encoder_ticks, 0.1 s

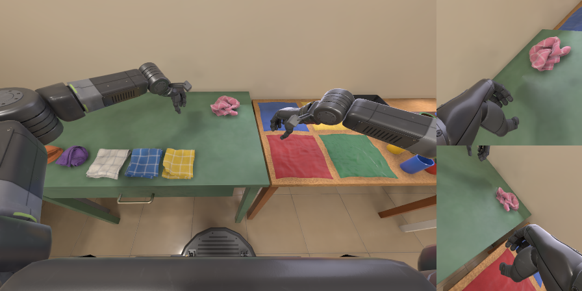R joints 84 64 -91 112 66 -51 31, 477 -242 968, 0 1 -100, 91 42 1, 34, tips 15 22 124, 21 71 126, 4 72 126, -12 72 122, -28 73 109. L joints 91 34 -99 77 68 -51 42, 630 168 968, 0 0 -100, -98 18 0, 34, tips 15 -23 124, 21 -72 125, 4 -71 125, -12 -72 122, -28 -74 110. Torso joints 333. Base. Head 0 52. Camera 72 -3 1417, 60 0 -80, 0 -100 0
3003,2777,1013,3324,2804,1467,2400,34,15,22,124,21,71,126,4,72,126,-12,72,122,-28,73,109,3080,2437,919,2920,2819,1470,2529,34,15,-23,124,21,-72,125,4,-71,125,-12,-72,122,-28,-74,110,333,0,0,2048,2047,2639

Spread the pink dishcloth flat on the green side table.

3003,2790,1014,3333,2805,1470,2398,34,15,22,124,21,71,126,4,72,125,-12,72,122,-28,73,109,3085,2439,918,2936,2811,1463,2543,34,15,-22,124,21,-72,125,4,-71,125,-12,-72,121,-27,-74,110,333,36,22,2047,2047,2639
